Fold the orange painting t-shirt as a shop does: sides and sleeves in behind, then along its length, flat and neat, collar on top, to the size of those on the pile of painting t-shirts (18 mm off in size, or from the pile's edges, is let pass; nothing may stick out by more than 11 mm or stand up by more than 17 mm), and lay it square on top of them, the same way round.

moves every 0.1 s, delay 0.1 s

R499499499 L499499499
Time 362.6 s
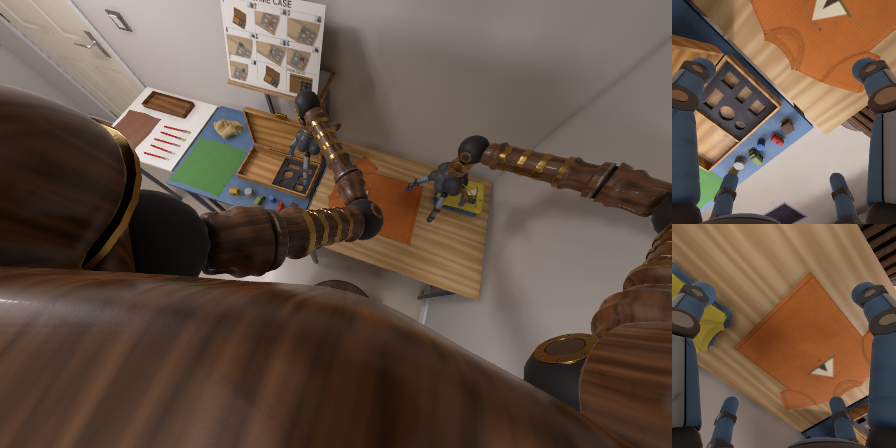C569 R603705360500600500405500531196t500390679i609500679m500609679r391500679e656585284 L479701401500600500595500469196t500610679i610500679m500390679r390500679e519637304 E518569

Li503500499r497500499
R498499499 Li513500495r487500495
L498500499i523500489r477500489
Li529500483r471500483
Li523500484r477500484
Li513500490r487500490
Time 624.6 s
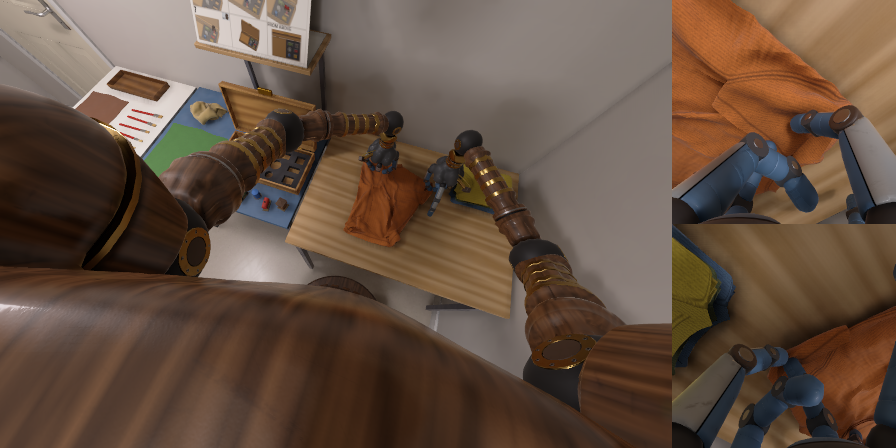C569 R612721378499600497405500531000t500493677i640500661m500512679r526500613e626637277 L552726407500600500405500531032t500524677i474500614m500473679r360500660e466616359 E518569

L499501499
L499502499
L499502498
L499501498
L499501499
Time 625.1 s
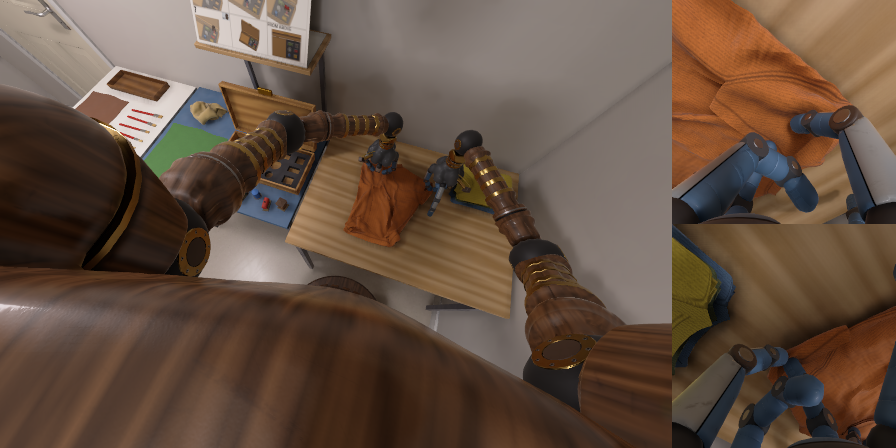C569 R612721378499600497405500531000t500493677i640500661m500512679r526500613e626637277 L552727407500600500405500531032t500524677i474500614m500473679r360500660e467617359 E518569

L499502499
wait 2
L498500499
hold
R499499499
hold
Lt500495503m500505500
hold
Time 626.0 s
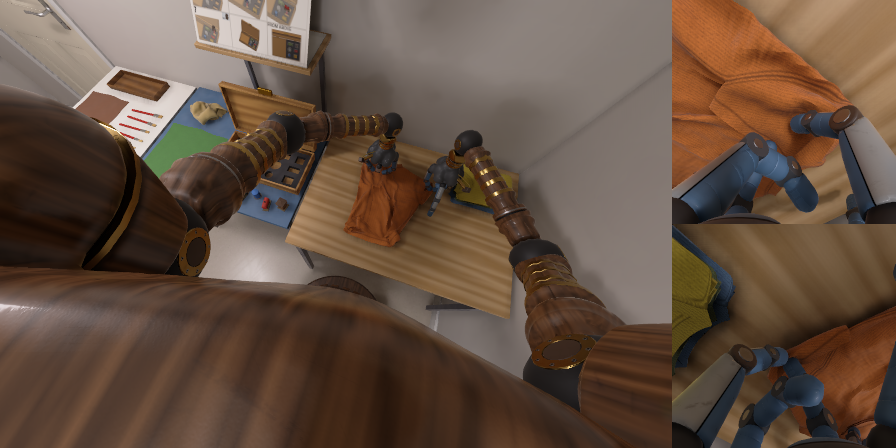C569 R612721378499600497405500531000t500493677i640500661m500512679r526500613e626637277 L553727407501600500405501531031t500524677i474500614m500474678r360500660e467617359 E518569

Lt500495503m500505500
Lt500492500m500505500
Lt500489498m500505500
Lt500487495m500505500
Lm500505500
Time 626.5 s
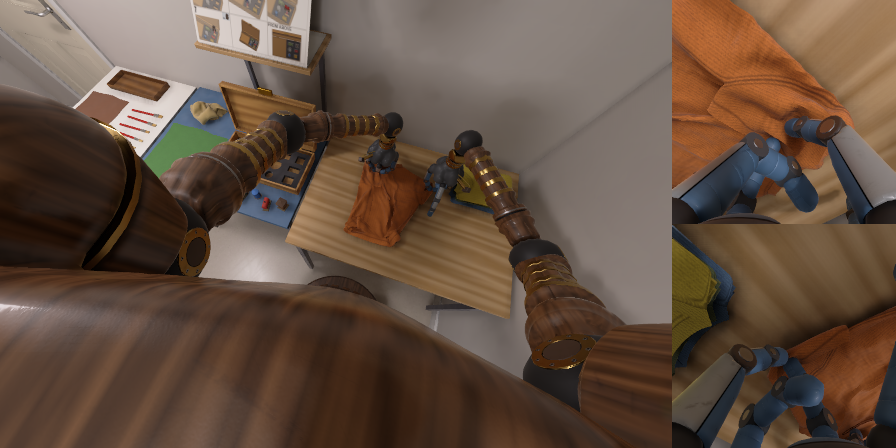C569 R612721378499600497405500531000t500493677i640500661m500512679r526500613e626637277 L552727407500600500405500531013t500513679i474500614m500480679r360500660e467617359 E518569

Lm500505500
Lt500497498m500505499
Lm500507499
Lm500507498
Lm500508497
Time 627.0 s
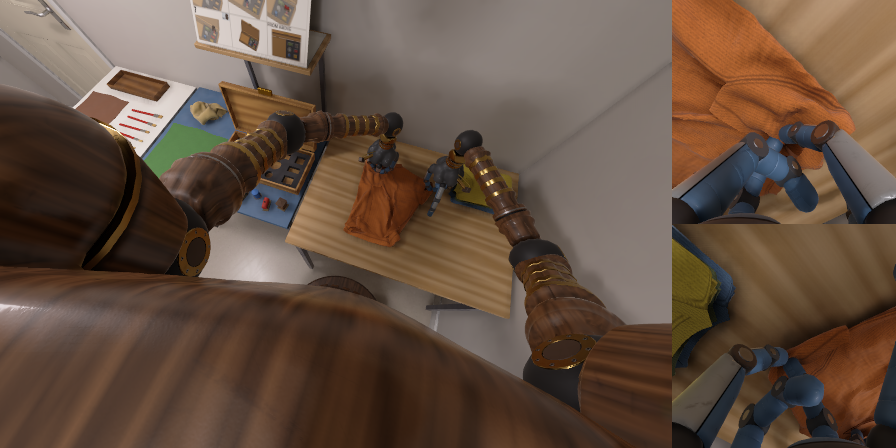C569 R612721378499600497405500531000t500493677i640500661m500512679r526500613e626637277 L553727407501600500405501532001t500505675i474500614m500484680r360500660e467617359 E518569

Lm500510496
hold
Lm500509496
L497498499500500501500t500497498
L496492499
L495484499500499501500
L493478500
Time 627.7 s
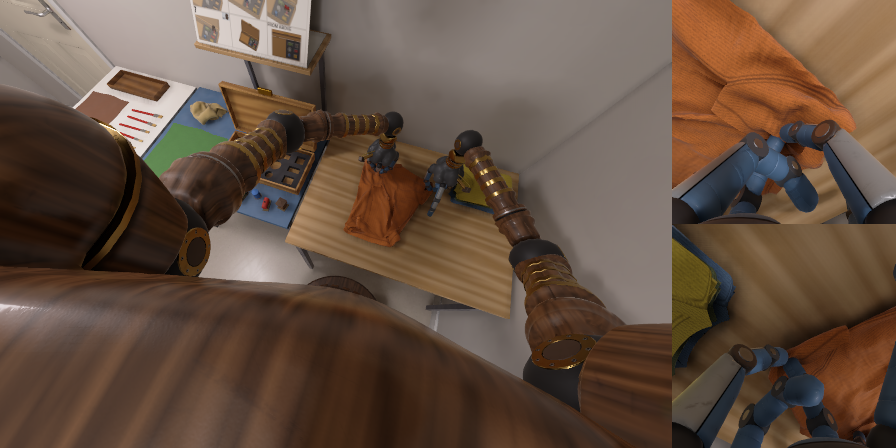C569 R612721378499600497405500531000t500493677i640500661m500512679r526500613e626637277 L552726406500600500405500532000t500507676i474500614m500487680r360500660e466617359 E518569

L491475501
L488473501
L484474501e484489508
L481475502e482488508
L480477503
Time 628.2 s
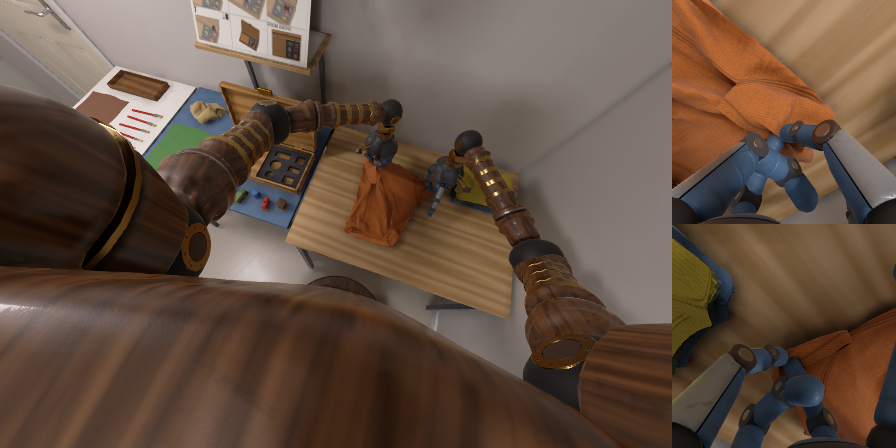C569 R612721378499600497405500531000t500493677i640500661m500512679r526500613e626637277 L547713407500600501405499531000t500507676i474500614m500487680r360500660e456612363 E518569

L480482503
L485488502
L493494501
hold
hold
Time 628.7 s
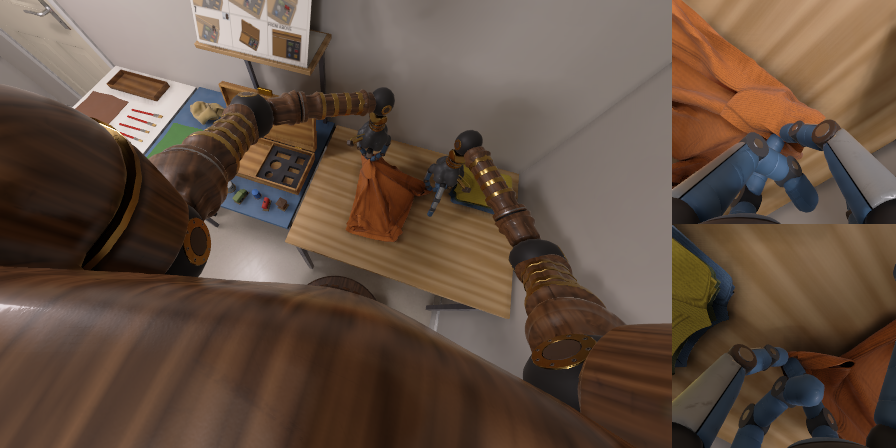C569 R612721378499600497405500531000t500493677i640500661m500512679r526500613e627637277 L539705409500600500405500531000t500507676i474500614m500487680r360500660e447609365 E518569

hold
hold
hold
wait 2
L499507499
L499516499
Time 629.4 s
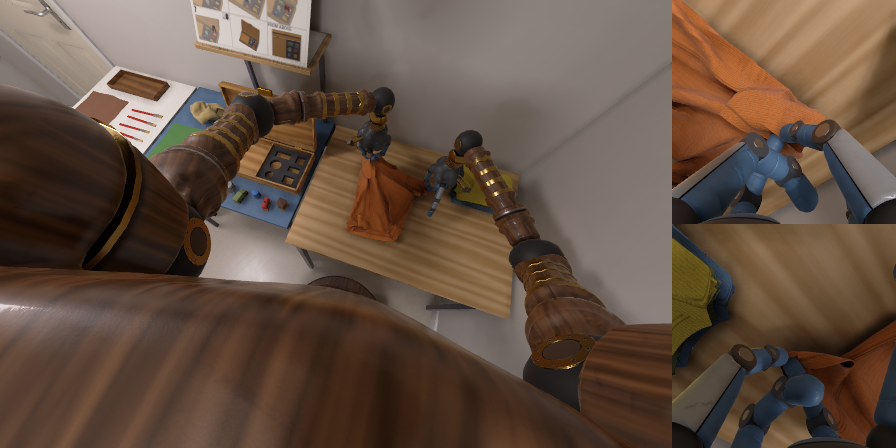C569 R612721378499600497405500531000t500493677i640500661m500512679r526500613e626637277 L539705409499600500405499531000t500507676i474500614m500487680r360500660e447609365 E518569

L498521500
L499523500
L500523499
L499522500e513507496
L499519500
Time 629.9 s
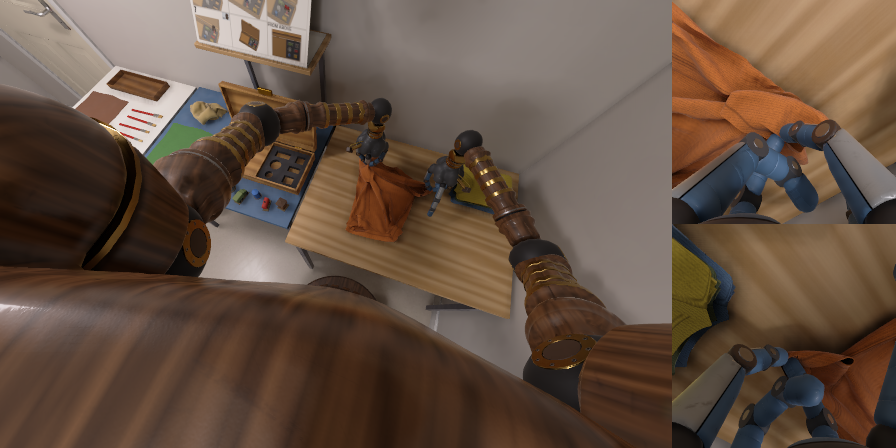C569 R612721378499600497405500531000t500493677i640500661m500512679r526500613e626637277 L539716409499600500405499531000t500507676i474500614m500487680r360500660e451614362 E518569

L500516499
L501513499
L500509500
L500504499
hold
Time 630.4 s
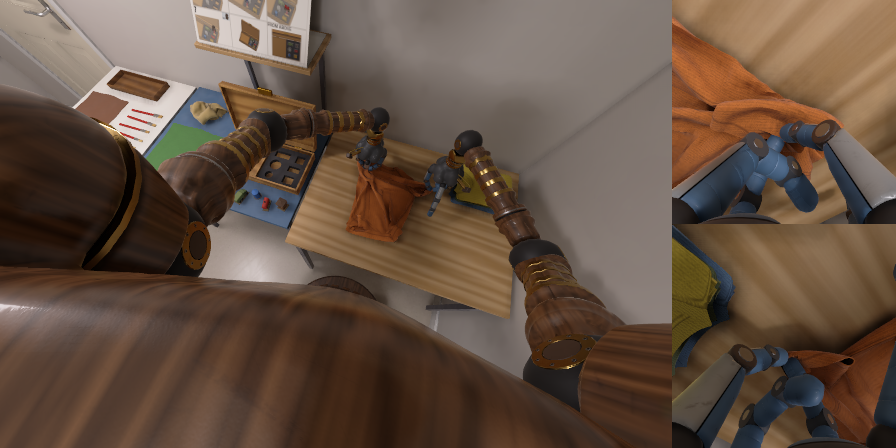C569 R612721378499600497405500531000t500493677i640500661m500512679r526500613e626637277 L539725409499600500405499531000t500507676i474500614m500487680r360500660e455617360 E518569

hold
hold
Lt500505501m500495501
hold
Lt500504500
Lm500495500
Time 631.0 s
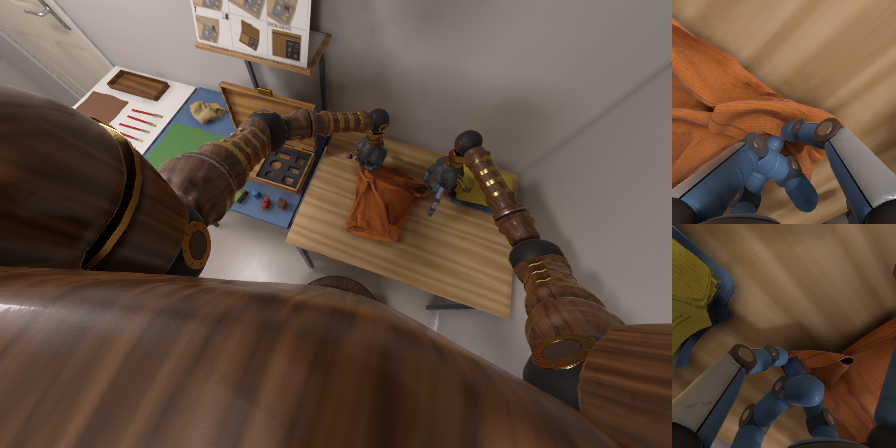C569 R612721378499600497405500531000t500493677i640500661m500512679r526500613e626637277 L539725409499600500405499531006t500510677i474500614m500484680r360500660e455617360 E518569

Lm500495500
Lm500495500
Lm500495500
Lm500495500
Lm500495500
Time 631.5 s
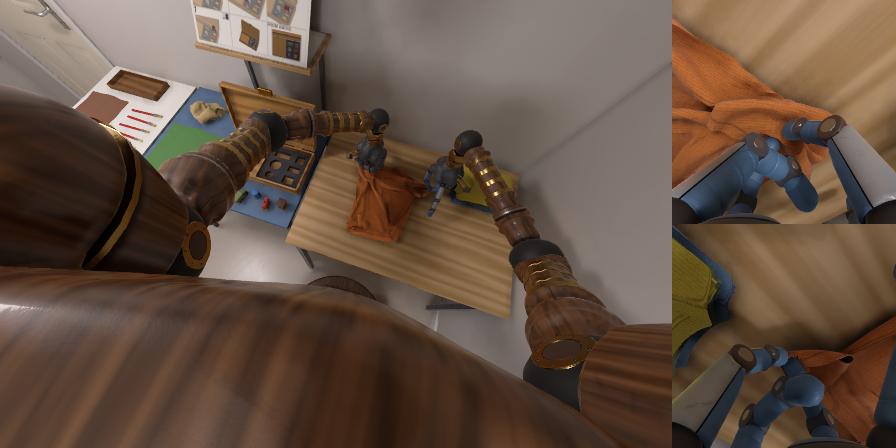C569 R612721378499600497405500531000t500493677i640500661m500512679r526500613e626637277 L539725409499600500405499531014t500511676i474500614m500478680r360500660e455617360 E518569

Lm500495500
Lm500495500
Lm500495499
Lm500495499
L499498499m500495499
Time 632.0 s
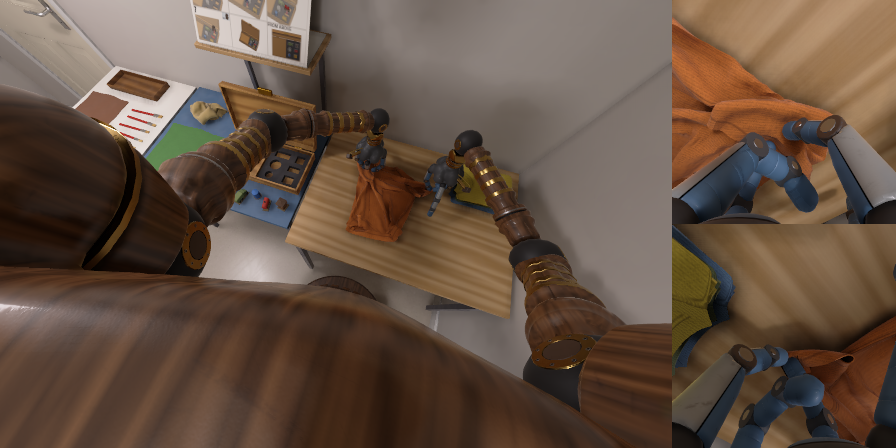C569 R612721378499600497405500531000t500493677i640500661m500512679r526500613e626637277 L539725409499600500405499531021t500511676i474500614m500471680r360500660e455617360 E518569

R500500499 L499495499m500495499
R501501498 L499493500m500495499
R502501498 L499491500m500494500
R502501498 L499490499m500493500
R502501499 L499490499
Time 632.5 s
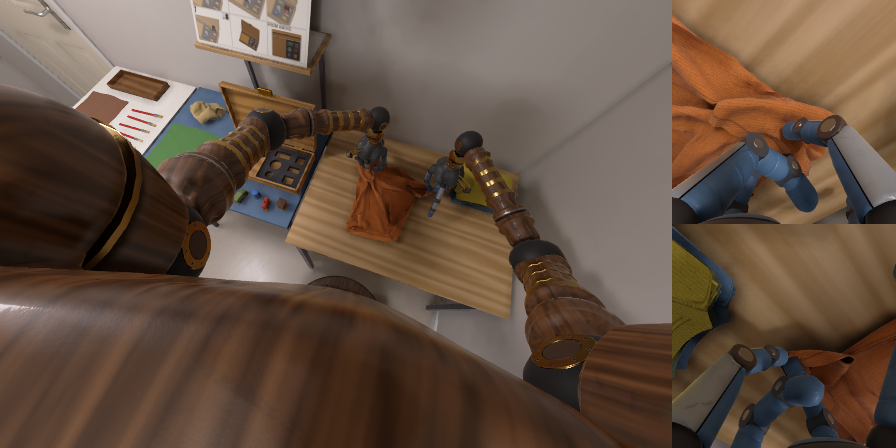C569 R613722378499600496405500531000t500493677i640500661m500512679r526500613e626638277 L539723409499600500405499531029t500511676i474500614m500463678r360500660e454616360 E518569

Lm500497500
R499499499
hold
L499499499
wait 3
Lt500510502m500505501
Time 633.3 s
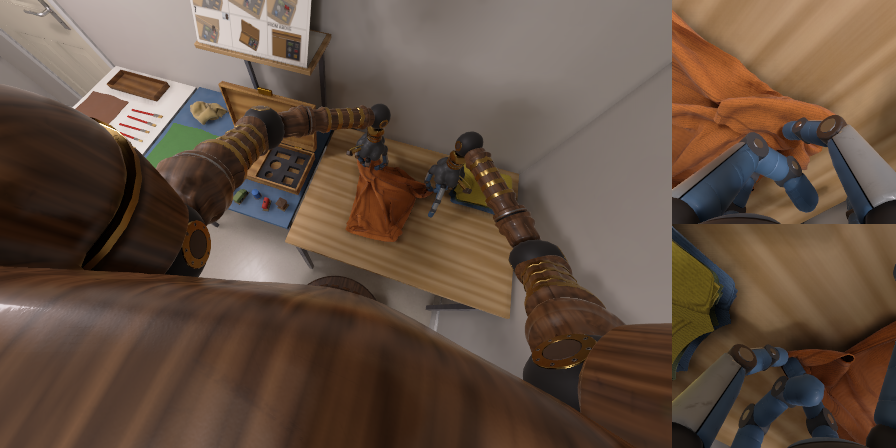C569 R613722378499600497405500531000t500493677i640500661m500512679r526500613e626638277 L539721409499600500405499531033t500511676i474500614m500458678r360500660e453616361 E518569

hold
Lt500510502m500505501
Lt500507501m500505501
Lt500504500m500505501
Lt500501499m500505501
